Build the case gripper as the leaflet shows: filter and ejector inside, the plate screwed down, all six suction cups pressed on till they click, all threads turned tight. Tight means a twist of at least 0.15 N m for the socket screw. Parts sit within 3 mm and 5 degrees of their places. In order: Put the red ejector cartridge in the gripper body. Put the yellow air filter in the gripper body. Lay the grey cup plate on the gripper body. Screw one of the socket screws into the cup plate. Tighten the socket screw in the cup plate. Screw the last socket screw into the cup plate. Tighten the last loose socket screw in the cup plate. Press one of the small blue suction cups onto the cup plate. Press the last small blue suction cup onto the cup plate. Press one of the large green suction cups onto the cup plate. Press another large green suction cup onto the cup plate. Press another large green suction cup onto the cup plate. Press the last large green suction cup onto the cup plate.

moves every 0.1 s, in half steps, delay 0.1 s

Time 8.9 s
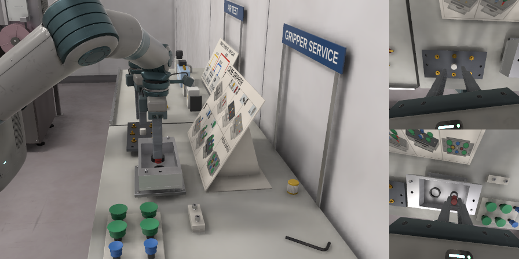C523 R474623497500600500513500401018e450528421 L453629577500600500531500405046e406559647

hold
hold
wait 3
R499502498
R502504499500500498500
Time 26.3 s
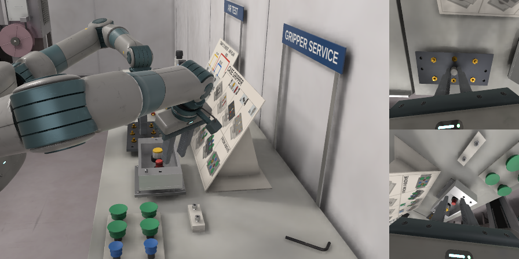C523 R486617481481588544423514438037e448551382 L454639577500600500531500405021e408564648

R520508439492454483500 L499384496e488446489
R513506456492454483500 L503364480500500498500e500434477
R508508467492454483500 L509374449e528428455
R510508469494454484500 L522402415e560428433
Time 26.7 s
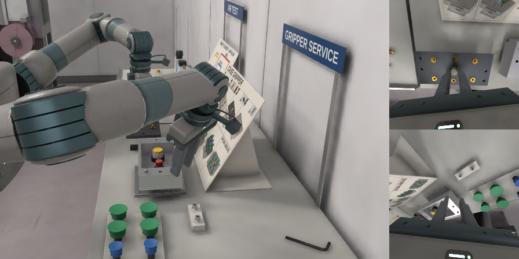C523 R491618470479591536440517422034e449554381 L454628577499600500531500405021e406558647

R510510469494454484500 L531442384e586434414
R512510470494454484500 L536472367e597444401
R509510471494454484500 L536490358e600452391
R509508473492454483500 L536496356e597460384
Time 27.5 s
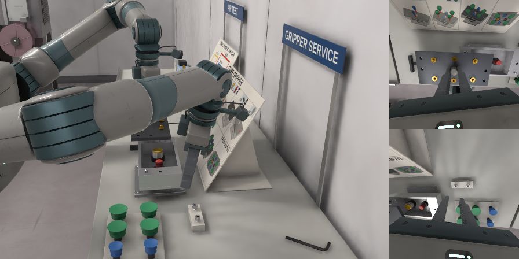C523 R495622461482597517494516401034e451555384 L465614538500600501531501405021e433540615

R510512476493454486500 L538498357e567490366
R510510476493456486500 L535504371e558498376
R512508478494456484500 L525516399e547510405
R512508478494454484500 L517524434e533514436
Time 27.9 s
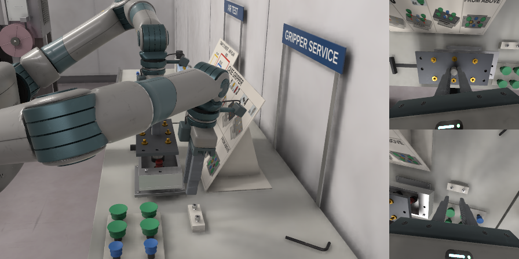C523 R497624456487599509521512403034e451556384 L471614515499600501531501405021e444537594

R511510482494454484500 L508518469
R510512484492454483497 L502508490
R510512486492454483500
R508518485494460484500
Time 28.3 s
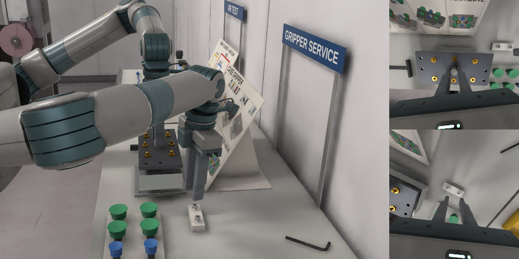C523 R499626453493600504543507410033e451556383 L474618506500600501531501405021e448539586

R505534487496474491500e502516492
R505544487e503520495
R502534492
R500518498500498498500
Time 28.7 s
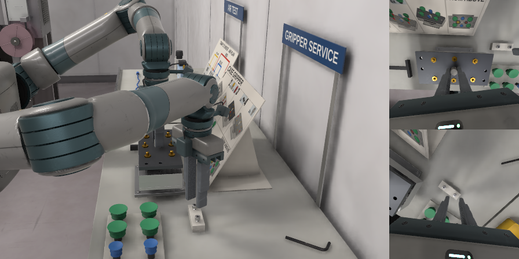C523 R500630451500600500561500421031e451558381 L474618506500600500531500405021e448539586

hold
hold
hold
hold
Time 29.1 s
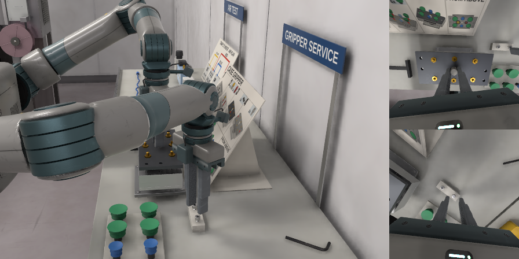C523 R501634450500600500562500421031e451559381 L474618506500600500531500405021e448539586

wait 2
R497496503 L497494505
R497496505
hold
R497498503
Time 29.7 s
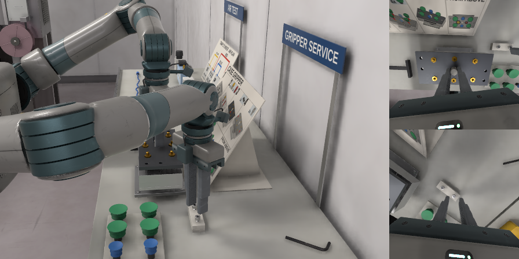C523 R501634450501600500562500421031e451559381 L474618506500600500531500405021e448539587

hold
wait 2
L496498501
L496502501
L496506501
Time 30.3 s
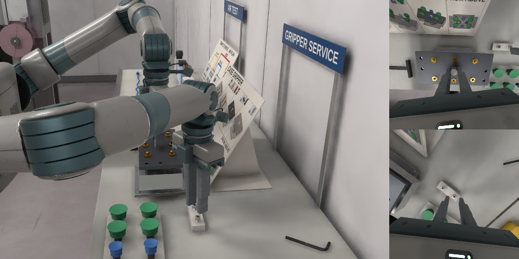C523 R501634450501600500562500421031e451559381 L474618506500600500531500405021e448539587

L498506501
L498504501
L498504501
L498504501
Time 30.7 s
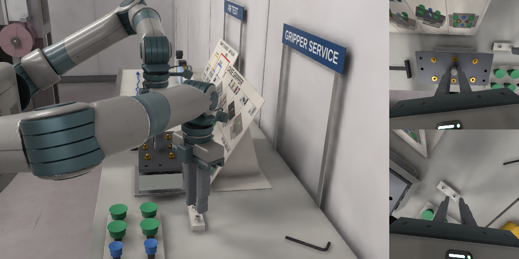C523 R501634450501600500562500421031e451559381 L474620506500600500531500405021e448540587

L498504501
L498504501
L498504501
L498504501
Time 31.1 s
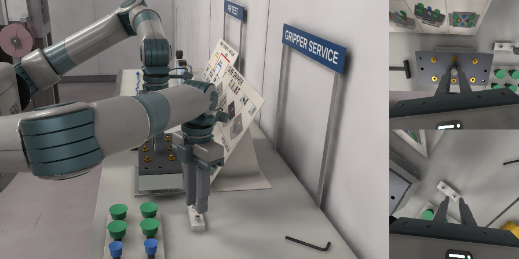C523 R501634450501600500562500421031e451559381 L474622506500600500531500405021e449541587

L498502501
L498502501
L498494501
hold
hold
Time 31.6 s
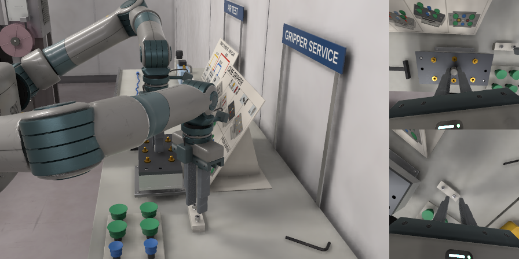C523 R501634450501600500562500421031e451559381 L474622506500600500531500405021e449541587

hold
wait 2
L498498501500500500513
hold
R498498501500500500495 L498498501
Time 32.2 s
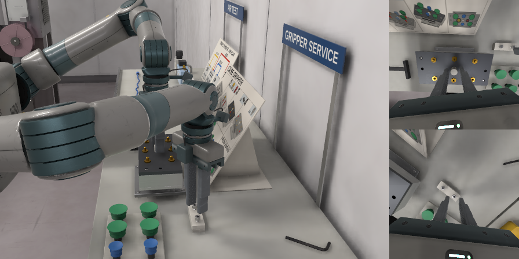C523 R501634450501600500562500421031e451559381 L474622506500600500531500405034e449541587

R500514502 L498482501
R501532502 L497458503500500500510
R501544502 L492452531
R500542502 L484464570500500500511
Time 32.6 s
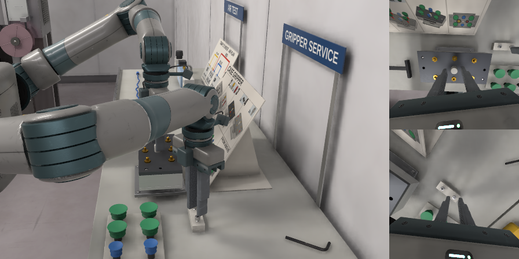C523 R501637451500600500562500421026e451561381 L474619507500600500531500405044e448540587

R497528503 L477480608500498500500e459500597
R497514503500500500474 L474488628500498500511e449506613
L472490635e442510617
L472490635500498500511e438518616
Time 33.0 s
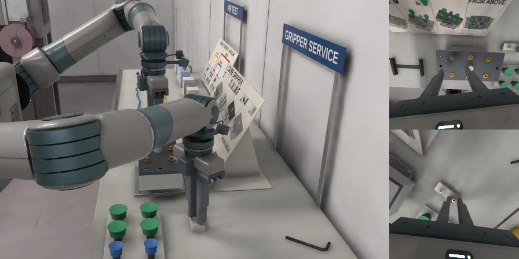C523 R501642451500600500562500421012e452564381 L471615523500600500532500405066e442539600

L472490635e432522613
L472490635501498502510e428524608
L472490635
L472490635501500502511
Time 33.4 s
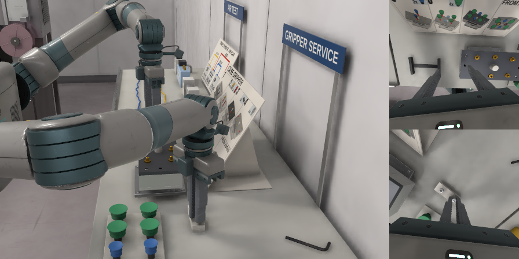C523 R501642451500600501562500421012e452564381 L466614545500600500533500406087e431542619

L473490633
L471490633502498500511e413538590
L471490633e412538581
L471490633502498500511e411540575
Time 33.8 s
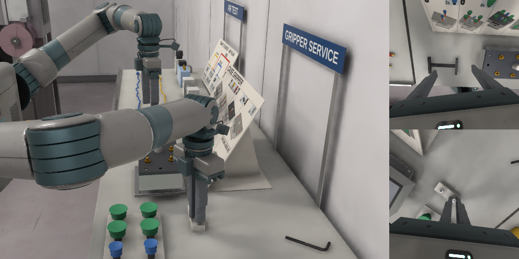C523 R501642451500600500562500421012e452564381 L463613564500600499533499406109e417548636

L473490633e413546569
L473490633502498500507e414548563
L476490620e423544553
L478492602e439536538
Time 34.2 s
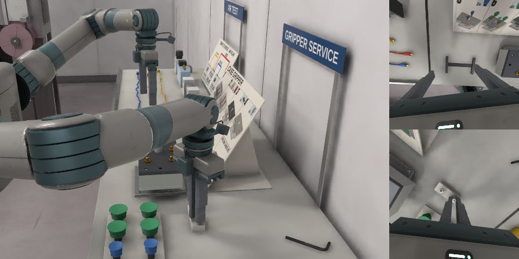C523 R501641451500600500562500421012e452564381 L458611589500600499534499406127e401556648

L484494572
L491494545
L495496521
hold
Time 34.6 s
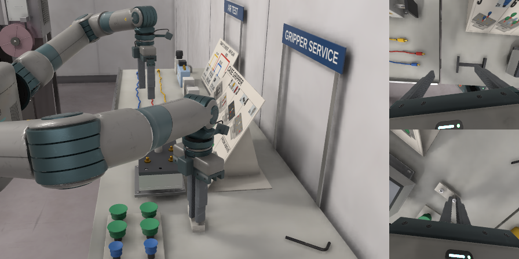C523 R501641451500600500562500421012e452564381 L456611600500600499534500406127e392561654

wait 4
L499496498
R499500496 L497496495
hold
hold
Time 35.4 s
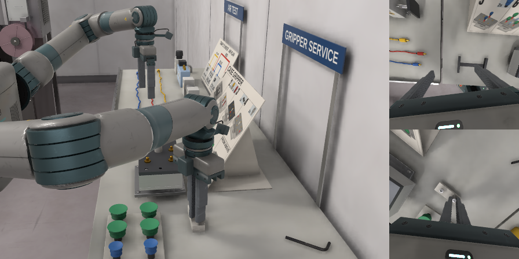C523 R501642451500600500562500421012e452564381 L455610601499600500534500406127e392561654

hold
L499498498
hold
R499498498
R499480498
R498452500
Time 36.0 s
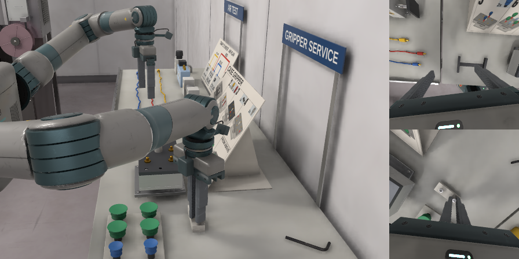C523 R501642451500600500562500421012e452564381 L455610601500600500534500406127e392561654

R495418505500496500500e493458511
R486394513500494500500
R472388530498492500500
R457392549498490501500
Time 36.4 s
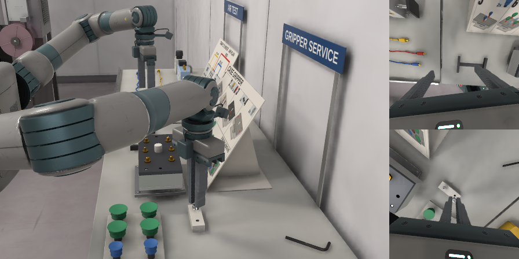C523 R501631451500600501563500422012e451559382 L455610601499600500534500406127e392561654

R444406566498490501500
R435418578500490502500e502446548
R429440587500490500500e505452553
R423460594502490500500e509458556
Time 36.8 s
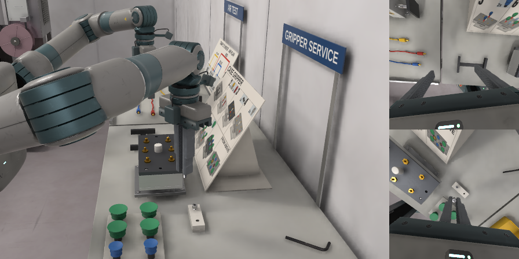C523 R492614463500600499568499426012e451549387 L455610601499600500534500406127e392561654

R423488592502492500500
R429512585501492502500
R447534561
R466546535
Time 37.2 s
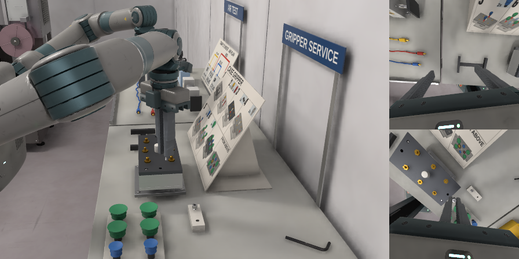C523 R480612478500600499571499430012e452543396 L455610601500600500534500406127e392561654

R484538513
hold
hold
hold
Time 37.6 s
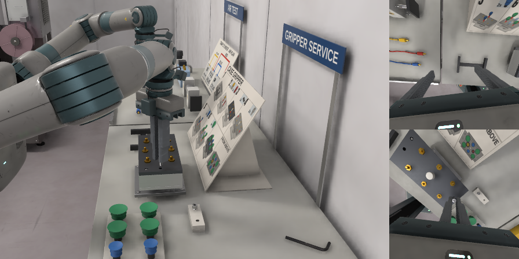C523 R478618481500600500572500430012e455546399 L455610601499600500534500406127e392561654

hold
R498500500
hold
hold
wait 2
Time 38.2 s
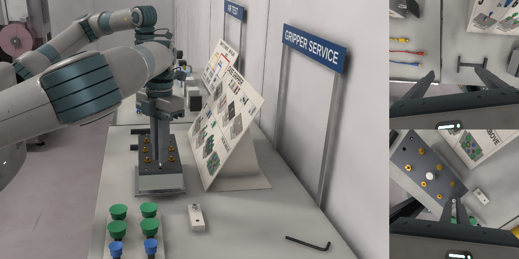C523 R477618481500600500572500430012e455546399 L455610601499600500534500406127e392561654

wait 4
R497502497500500498500
R497504497
R497506495
R497508495
R499508498
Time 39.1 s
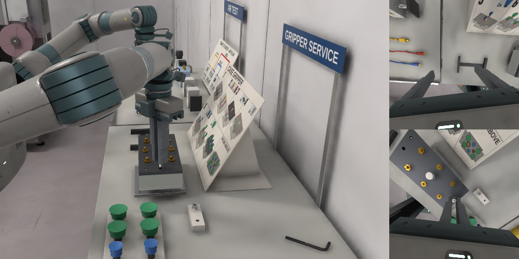C523 R477619481500600500572500430012e455546399 L455610601499600500534500406127e392561654

R499510498
R499508498
R499508498e501502502
R499508498e501500502
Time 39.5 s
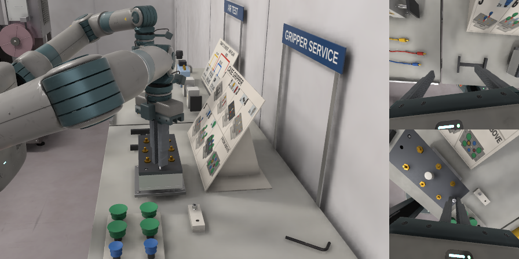C523 R477621481500600500572500430012e455547399 L455610601499600500534500406127e392561654

R499508498
R498508500
R500506498
R499500498
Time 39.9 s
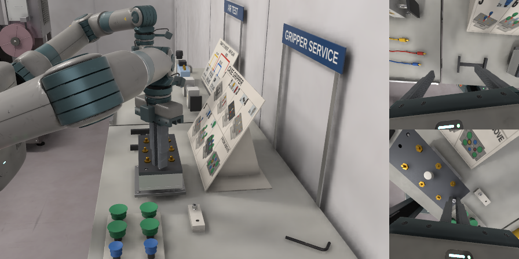C523 R477622481500600500572500430011e455547399 L455610601500600500534500406127e392561654

hold
hold
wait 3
R500500498500506500500
R500500498500542500500
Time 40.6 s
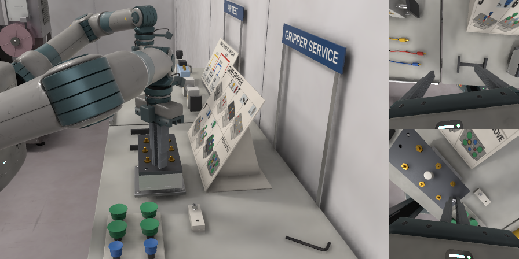C523 R477622481500600500572500430011e455547399 L455610601499600500534500406127e392561654

R500500498500584498500e492480506
R500502500500618498500
R500502500500634498500e485462511
R500502500500638498500
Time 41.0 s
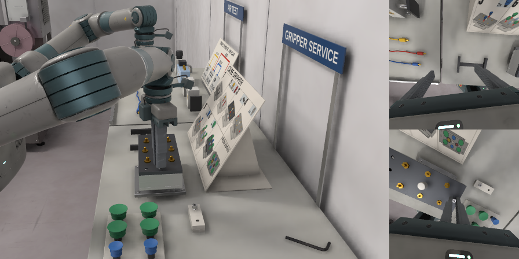C523 R477622481500600500534500406011e454545399 L455610601500600500534500406127e392561654

R500502500502640499500e484458515
R500502498502638499500
R500502498502640500500e481458518
R500502498500638500500
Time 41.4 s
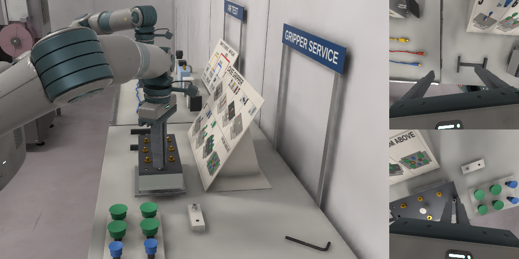C523 R477622481500600500459500409011e451538401 L455610601500600500534500406127e392561654

R500502498500640500500
R500502498500638498500e479454528
R500502498500638498500
R500502498500638498500e475448535
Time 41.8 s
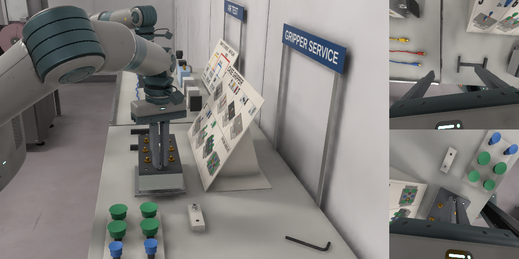C523 R477622481500600500407500464010e448531404 L455610601500600500534500406127e392561654

R500502498500640500500
R500502498500640500500e471448540
R500502498500638500500
R500502498500638498500
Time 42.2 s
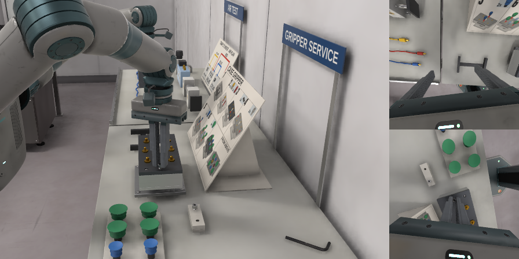C523 R477622481500600500409500541010e443523409 L455610601500600500534500406127e392561654

R501502496500638498500e466450553
R501502496500638498500
R501502496500638500500
R501502496500638500500e464452569
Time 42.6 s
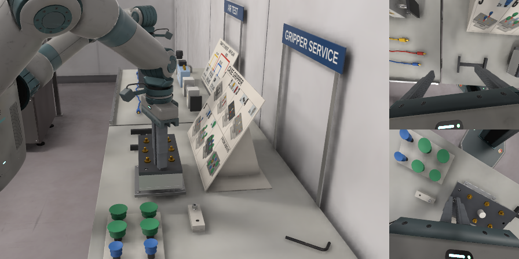C523 R477622481500600500463500593010e438514417 L455610601499600500534500406127e392561654

R501502496500638500500
R499502496498638500500e465460572
R499502496498638500500e477476552
R499502496498638500500e488488530
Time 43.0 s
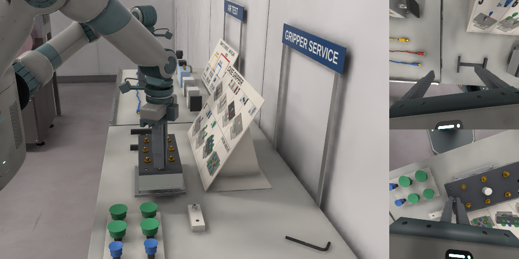C523 R477622481500600501539499592010e431507427 L455610601500600500534500406127e392561654

R499502498498638500500e499498514
R499502498500638500500e502502507
R499502498500630500500e503502505
R499502498500594500500e503502503
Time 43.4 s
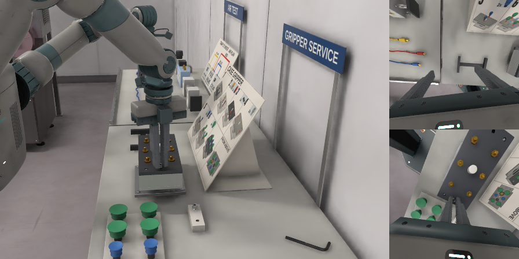C523 R477622481500600500588500547010e429505430 L455610601500600500534500406127e392561654

R499502498500546500511e510508492
R499502498500474500500e541540442
R496502499500414500500e575582391
R499498498500374500500e589612370
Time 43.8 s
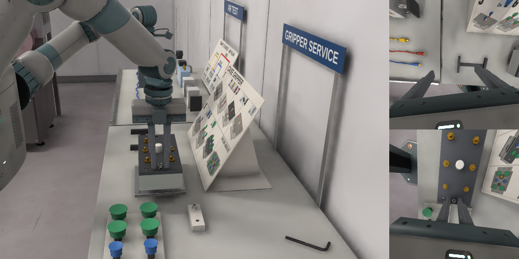C523 R477623481500600500598500519021e431506428 L455610601500600500534500406127e392561654

R501496494500358498500
R503496497500354498500
R500496500500352498500
R498498501500352500500
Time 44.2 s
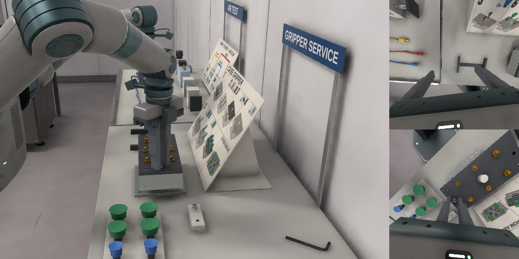C523 R478622480500600500556500583021e442522410 L456610601499600500534500406127e392561654

R499500498500352500500
R499500496500352500500e530556472
R499500496500352500500
R498498500500352500500
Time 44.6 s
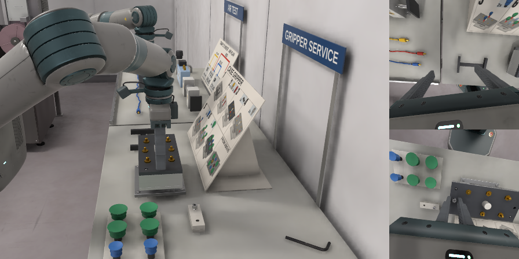C523 R478622481500600500486500599021e448532404 L455610601500600500534500406127e392561654

R498498500500352500500e525548484
R498498500500352500500
R499498498500352500500
R497500497500352500500e519546488
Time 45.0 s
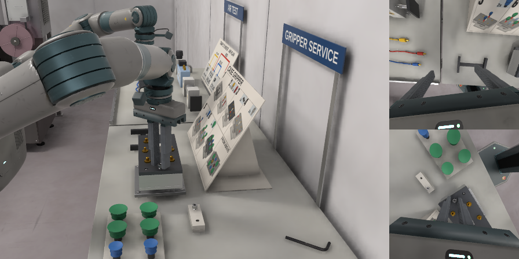C523 R478622481500600500412500547021e452539401 L455610601500600500534500406127e392561654

R499500498500352500500
R498498500500352500500
R498498500500352500500e517542496
R498498500500352500500
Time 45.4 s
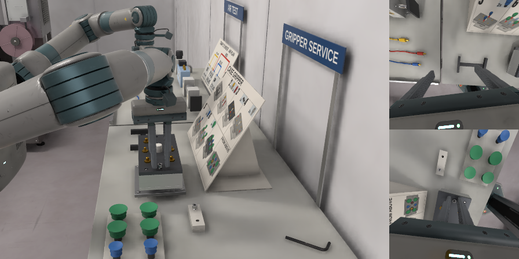C523 R477622481500600500403500476021e455546399 L455610601499600500534500406127e392561654

R499498498500352500500
R497498497498352500500e515538498
R499498498498352500500
R498498500498352500500e512530501
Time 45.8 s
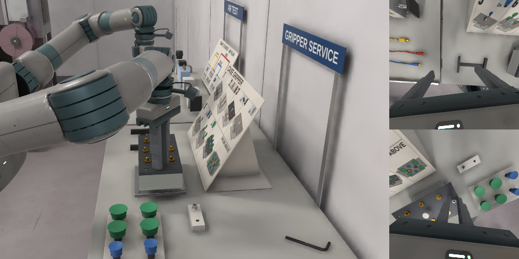C523 R478622481500600500462500407021e457553398 L455610601500600500534500406127e392561654

R499500498500360500500
R499498498500398500500
R497500497500452500478
R498498500500526500500
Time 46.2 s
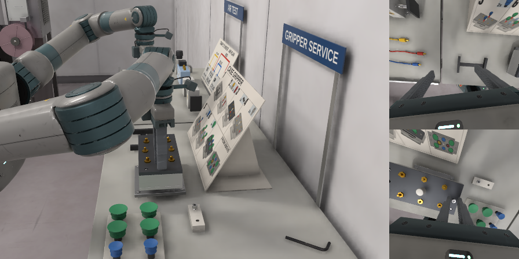C523 R478622481500600500528500404021e459558397 L455610601500600500534500406127e392561654

R499498498500586500500e495480503
R499500498500626500500
R497500497500642500500
R497500497500648500500e488464505
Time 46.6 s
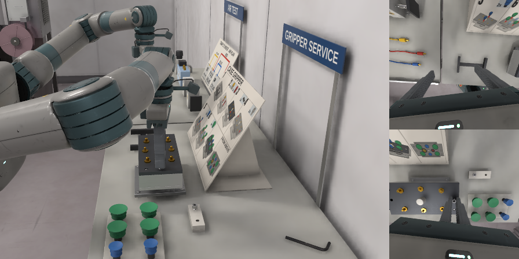C523 R478622481500600500488500401012e458556398 L455610601500600500534500406127e392561654

R498498500500648500500
R498498500500648500500
R498498500500648500500e486464507
R499498498500648498500
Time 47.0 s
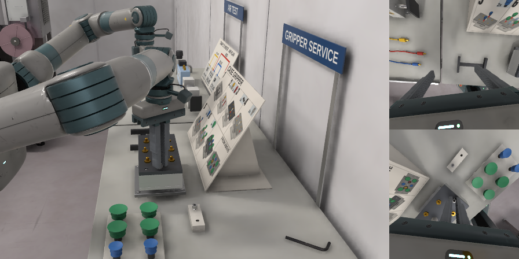C523 R477622481500600500425500434011e456550399 L455610601499600500534500406127e392561654

R500498498500648498500e483458508
R500498498500648498500
R500498498500648498500
R500498498500648498500e482456514
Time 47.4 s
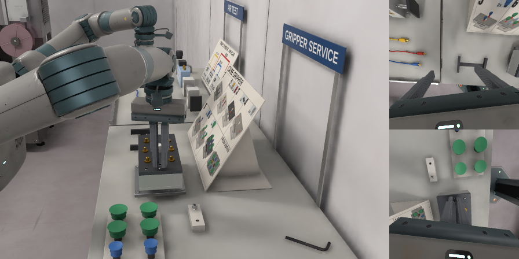C523 R477622481500600500402500521010e454544400 L455610601500600500534500406127e392561654

R500498498500650498500
R500498498500650498500
R500498498500648498500e478450523
R500498498500648498500
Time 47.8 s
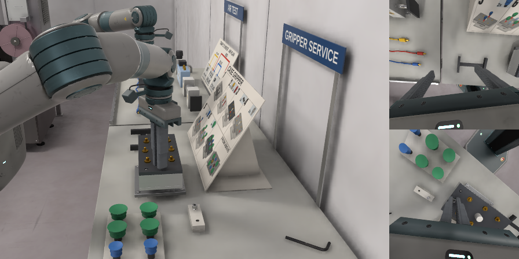C523 R477622481500600500451500587010e451537402 L455610601500600500534500406127e392561654

R500498498500648498500
R500498498500648498500e473448532
R500498498500648498500
R500498498500648500500
